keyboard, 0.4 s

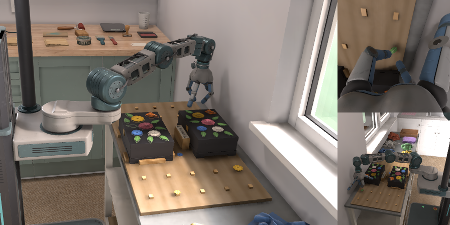R 196 740 1791, 0 100 -1, 91 0 -41, 24, tips 0 -21 157, 124 0 138, 0 21 157, -124 0 138. Base. Camera 837, 3 42 91, 100 -7 0

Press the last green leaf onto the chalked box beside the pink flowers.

> f19
